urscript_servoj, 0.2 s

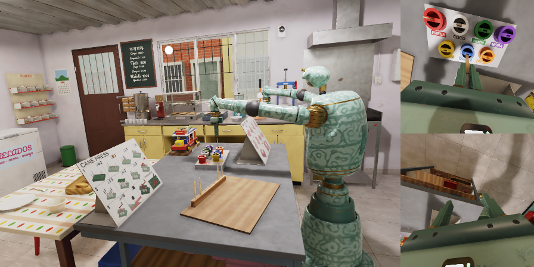R joints 114 44 -98 60 140 -121 95, 592 -392 1077, 0 0 -100, -62 -78 0, 69. L joints 110 25 -101 38 140 -115 72, 652 306 1056, 1 -1 -100, 36 -93 1, 9. Torso joints 304. Base. Camera -239 1610 1413, 61 -77 -21, -79 -61 -7
servoj([1.9861, 0.7722, -1.7119, 1.0390, 2.4400, -2.1118, 1.6615]) # right
rq_move(94) # right
servoj([1.9191, 0.4301, -1.7543, 0.6703, 2.4355, -2.0143, 1.2647]) # left
rq_move(235) # left
set_torso([0.304])
set_base([0.000, 0.000, 0.0000])

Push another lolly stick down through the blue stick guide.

servoj([1.9857, 0.7717, -1.7118, 1.0378, 2.4399, -2.1116, 1.6608]) # right
servoj([1.9029, 0.4380, -1.7523, 0.6838, 2.4165, -1.9893, 1.2573]) # left
rq_move(255) # left
set_base([0.000, 0.000, -0.0003])
